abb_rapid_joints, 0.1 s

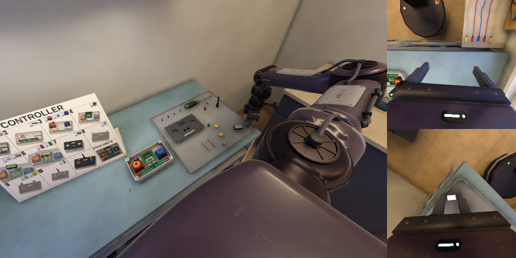R joints 89 99 -117 78 -62 6 36, 271 -646 24, 0 0 -100, -57 82 0, 30. L joints 149 67 -139 136 -81 19 137, 337 278 233, 0 0 -100, 24 97 0, 110. Torso joints 766. Base. Head -46 52. Camera 106 -56 651, 43 -44 -78, -72 -70 0
T_ROB_R: MoveAbsJ [88.6,98.6,-116.8,78.1,-62.2,6.0,35.8], vmax, fine, tool0;
T_ROB_R: g_MoveTo 29.6;
T_ROB_L: MoveAbsJ [149.4,67.3,-139.4,136.1,-81.0,18.9,137.0], vmax, fine, tool0;
T_ROB_L: g_MoveTo 110.0;
Set_torso [766.1];
Set_base [0.0,0.0,0.0];
Set_head [-45.8,51.6];

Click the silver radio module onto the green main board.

T_ROB_R: MoveAbsJ [88.5,98.4,-117.0,77.9,-61.9,6.1,35.9], vmax, fine, tool0;
T_ROB_R: g_MoveTo 29.7;
T_ROB_L: MoveAbsJ [149.3,67.1,-139.4,136.1,-80.9,19.0,137.1], vmax, fine, tool0;
Set_base [0.0,-0.1,0.0];
